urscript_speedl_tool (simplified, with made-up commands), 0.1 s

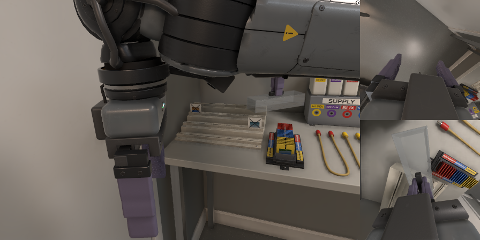R 366 235 914, 0 100 0, 26 0 -97, 13. L -48 176 240, 0 100 0, 2 0 100, 94. Base. Camera 397, -2 34 94, 100 6 0

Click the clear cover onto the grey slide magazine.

right: speedl(in_tool([-0.063, 0.109, 0.009, -0.05, -0.06, -0.66]), a=5)
right: rq_move(254)
left: speedl(in_tool([0.000, 0.000, 0.000, 0.00, 0.00, 0.00]), a=5)
left: rq_move(0)
set_base([0.000, 0.000, 0.00])
